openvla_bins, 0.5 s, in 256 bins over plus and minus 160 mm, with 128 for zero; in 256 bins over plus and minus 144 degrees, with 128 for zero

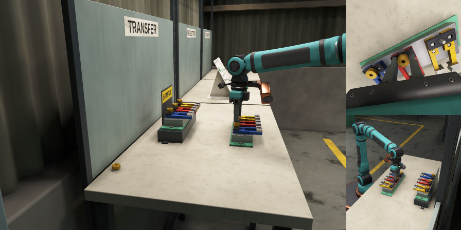R 282 8 1209, 2 96 26, 46 -24 85, 26. Base. Camera 406, -2 -96 -26

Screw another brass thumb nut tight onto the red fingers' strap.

128 128 128 128 108 122 87 128 128 128
